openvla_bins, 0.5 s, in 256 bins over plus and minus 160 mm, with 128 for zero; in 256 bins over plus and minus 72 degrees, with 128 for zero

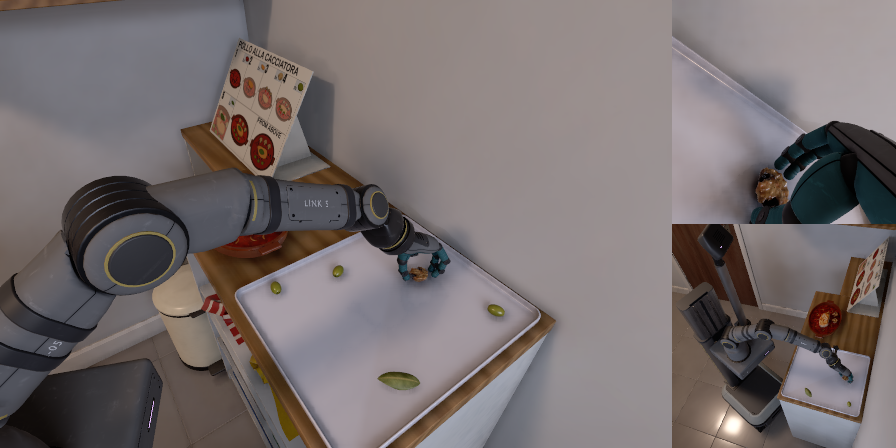R 155 89 695, 9 76 64, 97 -22 12, 39, tips 13 14 105, 18 65 106, 3 65 106. Base. Camera 524, -1 -78 -62

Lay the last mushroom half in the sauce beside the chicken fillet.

128 128 128 128 128 128 81 128 132 127 128 123 128 128 123 128 128 128 128
